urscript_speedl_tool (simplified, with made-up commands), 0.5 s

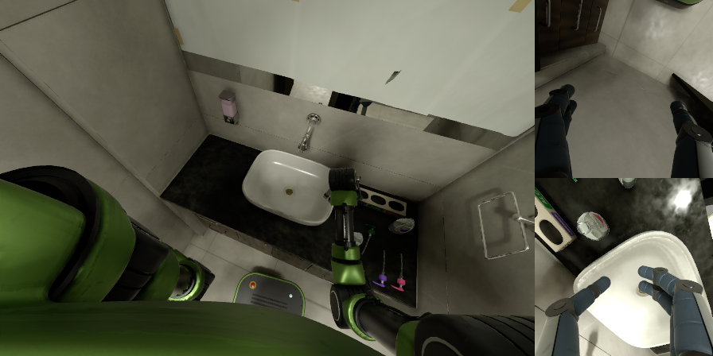R 282 735 377, -2 100 9, -77 4 -63, 37, tips 0 -27 145, 12 28 146, -12 28 146. L -550 834 172, -17 98 11, -5 10 -99, 126, tips 0 75 145, 12 -74 147, -12 -74 146. Base. Camera 955, 0 85 52, 100 0 0

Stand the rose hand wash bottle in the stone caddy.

right: speedl(in_tool([0.102, -0.120, 0.068, -0.06, 0.13, 0.31]), a=5)
right: rq_move(182)
right: set_thumb([0.000, -0.002, 0.001])
right: set_index([0.000, -0.002, 0.001])
right: set_middle([0.000, -0.002, 0.001])
left: speedl(in_tool([0.000, 0.000, 0.000, 0.00, 0.00, 0.00]), a=5)
left: rq_move(0)
left: set_thumb([0.000, 0.000, 0.000])
left: set_index([0.000, 0.000, 0.000])
left: set_middle([0.000, 0.000, 0.000])
set_base([0.000, 0.000, 0.000])
